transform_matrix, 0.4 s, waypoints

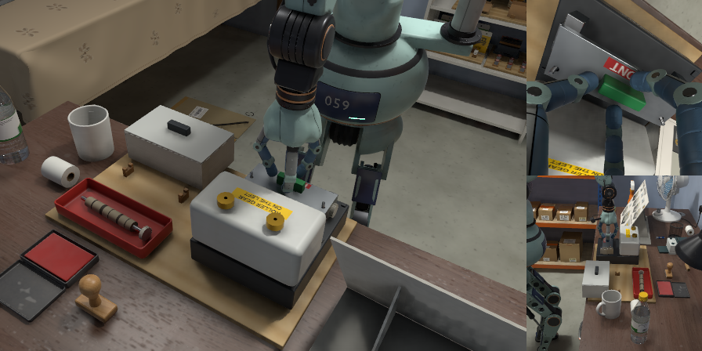R 394 -50 124, 0 -1 -100, 21 98 0, 35, tips 0 -26 146, 22 13 147, -22 12 147. Base. Camera 997 74 648, -73 -20 -65, -30 95 5
matrix: -0.979 0.206 0.004 0.394 0.206 0.979 -0.006 -0.050 -0.005 -0.005 -1.000 0.124; gripper: 0.035; thumb: 0.000 -0.026 0.146; index: 0.022 0.013 0.147; middle: -0.022 0.012 0.147
base: 0.000 0.000 0.000

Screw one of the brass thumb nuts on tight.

matrix: -0.994 0.113 0.008 0.403 0.113 0.993 -0.014 -0.048 -0.010 -0.013 -1.000 0.183; gripper: 0.036; thumb: 0.000 -0.025 0.146; middle: -0.022 0.013 0.147
